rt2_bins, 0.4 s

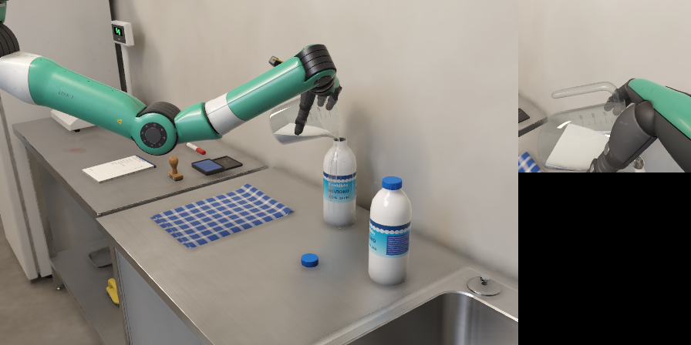R 762 -292 1197, 9 47 -88, 90 33 27, 111, tips 20 -9 153, 30 120 154, 6 124 155. Camera -92 -1353 1587, 50 78 -37, 83 -56 -5

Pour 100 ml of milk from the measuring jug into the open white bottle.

0 128 128 129 132 129 128 50 128 128 128 128 128 128 128 128 128
